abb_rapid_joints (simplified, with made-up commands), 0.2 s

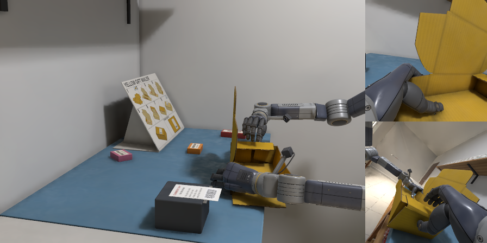R joints 39 63 -68 49 137 -76 -91, 588 -120 897, 10 69 -72, 10 71 70, 51, tips 14 13 124, 21 79 125, 3 79 125, -13 80 122, -27 82 109. L joints 40 40 -58 65 107 -28 -26, 666 109 845, 31 -81 -49, -90 -8 -42, 36, tips 28 2 124, 22 -51 126, 5 -48 112, -12 -85 122, -27 -87 109. Torso joints 493. Base. Camera 608 1221 1253, 18 -96 -21, -98 -18 1
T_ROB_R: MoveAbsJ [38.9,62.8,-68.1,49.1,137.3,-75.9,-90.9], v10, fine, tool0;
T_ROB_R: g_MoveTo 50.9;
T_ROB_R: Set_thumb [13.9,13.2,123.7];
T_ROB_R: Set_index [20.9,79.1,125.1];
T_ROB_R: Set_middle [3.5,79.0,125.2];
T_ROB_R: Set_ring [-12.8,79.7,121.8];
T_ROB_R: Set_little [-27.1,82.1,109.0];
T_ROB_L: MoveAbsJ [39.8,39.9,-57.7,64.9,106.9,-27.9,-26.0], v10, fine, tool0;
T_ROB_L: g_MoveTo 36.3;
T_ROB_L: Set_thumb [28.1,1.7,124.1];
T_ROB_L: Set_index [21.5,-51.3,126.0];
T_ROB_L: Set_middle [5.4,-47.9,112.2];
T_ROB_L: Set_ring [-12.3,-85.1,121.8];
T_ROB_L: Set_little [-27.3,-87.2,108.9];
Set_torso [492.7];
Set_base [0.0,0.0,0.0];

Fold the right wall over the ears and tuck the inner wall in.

T_ROB_R: MoveAbsJ [38.8,62.2,-67.8,50.1,137.1,-74.6,-90.3], v30, fine, tool0;
T_ROB_R: g_MoveTo 48.4;
T_ROB_R: Set_thumb [15.9,16.0,123.6];
T_ROB_R: Set_index [21.3,79.9,125.4];
T_ROB_R: Set_middle [3.4,78.8,125.2];
T_ROB_R: Set_ring [-12.8,79.9,121.8];
T_ROB_R: Set_little [-27.2,82.2,109.0];
T_ROB_L: MoveAbsJ [38.5,38.1,-55.7,63.6,108.2,-28.1,-32.6], v60, fine, tool0;
T_ROB_L: g_MoveTo 21.3;
T_ROB_L: Set_thumb [-11.1,2.0,119.1];
T_ROB_L: Set_index [21.1,-47.9,125.0];
T_ROB_L: Set_middle [4.8,-41.5,107.4];
T_ROB_L: Set_ring [-12.5,-84.6,121.6];
T_ROB_L: Set_little [-27.2,-86.7,109.3];
Set_torso [491.8];
